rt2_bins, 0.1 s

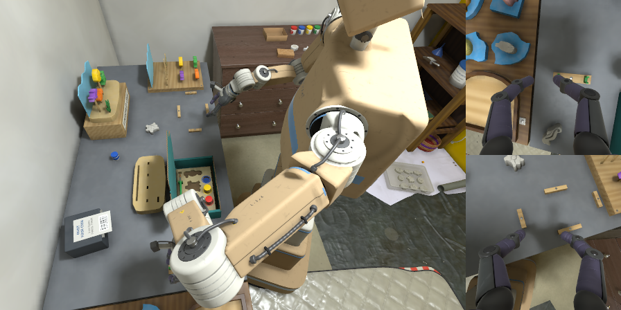R 443 -196 110, 59 1 -81, 13 -99 9, 60, tips 0 -39 146, 0 38 147. L 322 480 102, 25 36 -90, 55 -82 -17, 32, tips 0 25 146, 0 -24 146. Base. Camera 143 624 926, 13 -59 -80, -95 -29 7

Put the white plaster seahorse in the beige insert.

0 128 128 128 128 128 128 133 128 128 128 128 128 128 128 128 128 128 128 128 190 128 128 128 128 128 128 135 111 135
